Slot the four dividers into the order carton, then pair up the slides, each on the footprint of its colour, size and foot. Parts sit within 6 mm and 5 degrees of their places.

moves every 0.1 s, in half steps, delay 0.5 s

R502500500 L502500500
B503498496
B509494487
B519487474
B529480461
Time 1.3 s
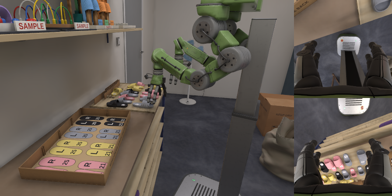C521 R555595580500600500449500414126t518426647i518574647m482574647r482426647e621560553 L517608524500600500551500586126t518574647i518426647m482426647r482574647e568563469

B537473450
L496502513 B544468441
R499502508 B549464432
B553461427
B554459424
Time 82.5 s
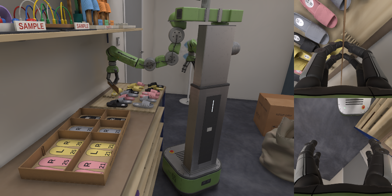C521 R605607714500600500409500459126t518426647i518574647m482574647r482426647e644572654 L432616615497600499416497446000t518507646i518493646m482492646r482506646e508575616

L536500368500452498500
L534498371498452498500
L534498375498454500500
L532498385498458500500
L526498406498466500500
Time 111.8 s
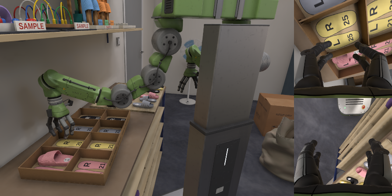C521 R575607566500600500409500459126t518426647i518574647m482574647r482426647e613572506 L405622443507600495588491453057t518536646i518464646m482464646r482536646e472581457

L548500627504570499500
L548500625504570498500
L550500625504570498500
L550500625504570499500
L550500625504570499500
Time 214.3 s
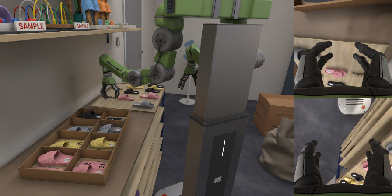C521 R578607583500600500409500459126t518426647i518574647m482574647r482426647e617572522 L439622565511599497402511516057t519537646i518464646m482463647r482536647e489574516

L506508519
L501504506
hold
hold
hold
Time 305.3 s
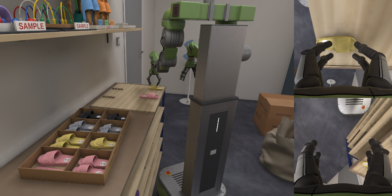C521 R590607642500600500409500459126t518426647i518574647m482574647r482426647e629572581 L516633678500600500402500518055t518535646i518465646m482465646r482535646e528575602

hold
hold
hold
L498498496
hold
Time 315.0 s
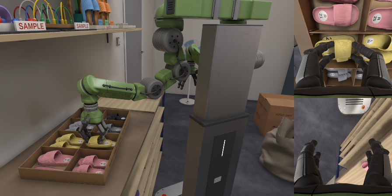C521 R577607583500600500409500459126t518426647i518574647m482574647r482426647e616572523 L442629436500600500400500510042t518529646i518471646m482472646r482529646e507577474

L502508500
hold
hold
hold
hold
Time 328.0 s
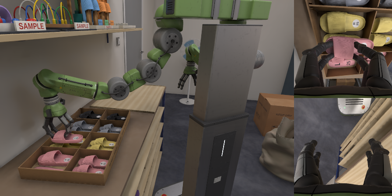C521 R577607583500600500409500459126t518426647i518574647m482574647r482426647e616572523 L402621439511599499599489492049t518533646i518468646m482468647r482532646e467574464

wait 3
B497502500
B488509500
B474518500
Lm500504499r500498500 B463526499
B455531499
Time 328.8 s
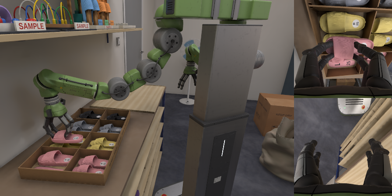C521 R577607583500600500409500459126t518426647i518574647m482574647r482426647e616572523 L402622439511599499599489492049t518533646i518468646m482468647r482532646e467575465

B453533500
Lm500503499r500497500 B456530500
B464525500
B476517499
B489508500
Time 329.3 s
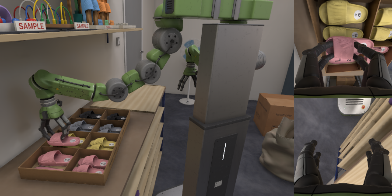C521 R575607570500600499409500459126t518426647i518574647m482574647r482426647e613572506 L400621427510599499599489491049t518533646i518468646m482468646r482532646e464575448

hold
hold
hold
hold
hold
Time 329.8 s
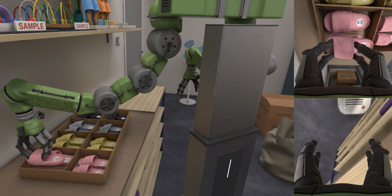C521 R570606545500600501409500459126t518426647i518574647m482574647r482426647e609572487 L395622402511599500599489491049t518533646i518468646m482468646r482532646e460575429

hold
hold
hold
hold
L502502502
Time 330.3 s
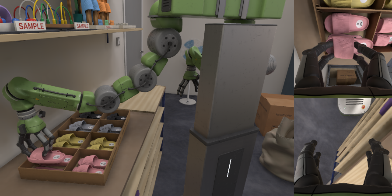C521 R571607548500600500409500459126t518426647i518574647m482574647r482426647e609572487 L396621404511599499599489492049t518533646i518468646m482468646r482532646e460575429

L502512498
L501522496
L499530496
L502538498
L504542501
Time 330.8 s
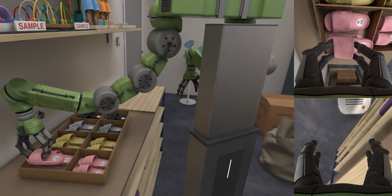C521 R570607547500600500409500459126t518426647i518574647m482574647r482426647e609572487 L395621404511599499599489492049t518533646i518468646m482468646r482531646e460575428

L504538501
L502534500
L502526500
L502516500
L502506500
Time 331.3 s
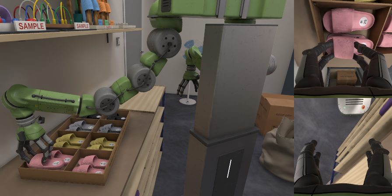C521 R570607547500600500409500459126t518426647i518574647m482574647r482426647e609572487 L395630403511599499599489492049t518533646i518468646m482468646r482531646e461577429

hold
hold
Lt500498500i500502500m500502500r500499500
Lt500499500i500501500m500501500
Lt500501500i500499500m500499500r500501500
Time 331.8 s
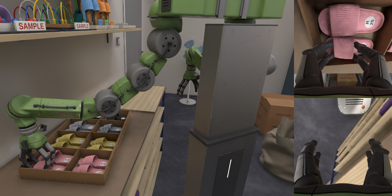C521 R570607547500600500409500459126t518426647i518574647m482574647r482426647e609572487 L395637403511599499599489492048t518533646i518468646m482468646r482531646e461579429

Lt500501500i500499500m500499500r500502500
Lt500502500i500498500m500498500
Lt500503500i500497500m500497500r500503500
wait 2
Li500498500m500498500r500502500
L502488500r500502500
L502476500
L502456500
L504440499
L508426501
L515422504500500500500
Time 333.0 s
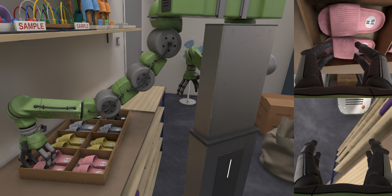C521 R570607547500600500409500459126t518426647i518574647m482574647r482426647e609572487 L395637403511599499599489492056t518537646i518464646m482464646r482535646e461579429

L530428510
L544438517
L561454522
L574466527
L582480530
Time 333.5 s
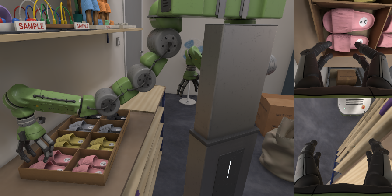C521 R570607547500600500409500459126t518426647i518574647m482574647r482426647e609572487 L396625403510599499599490491057t518537646i518464646m482464646r482536646e461577429

L584492530
L580500528
L574502525
L561500520
L546500514
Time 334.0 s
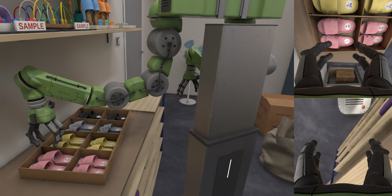C521 R570607547500600500409500459126t518426647i518574647m482574647r482426647e609572487 L410610409509600499599491492057t518537646i518464646m482464646r482536646e476569434

L530502510
L517502504
L506500501
hold
hold
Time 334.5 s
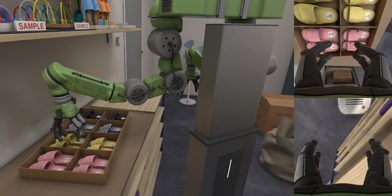C521 R570607547500600500409500459126t518426647i518574647m482574647r482426647e609572487 L428610415509600499599491492057t518537646i518464646m482464646r482536646e493569440

hold
hold
hold
hold
hold
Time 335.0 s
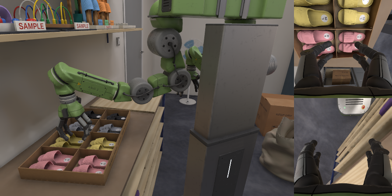C521 R570607547500600500409500459126t518426647i518574647m482574647r482426647e609572487 L430610416510599499599490491057t518537646i518464646m482464646r482536646e494569440

hold
hold
hold
hold
hold
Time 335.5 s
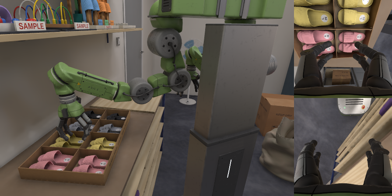C521 R570607547500600500409500459126t518426647i518574647m482574647r482426647e609572487 L430610416510599499599490491057t518537646i518464646m482464646r482536646e494569440

hold
hold
hold
hold
hold
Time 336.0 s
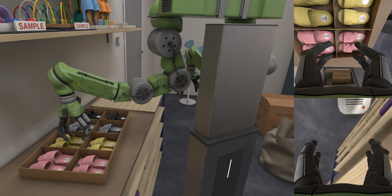C521 R570607547500600500409500459126t518426647i518574647m482574647r482426647e609572487 L430610416510599499599490491057t518537646i518464646m482464646r482536646e494569440

done
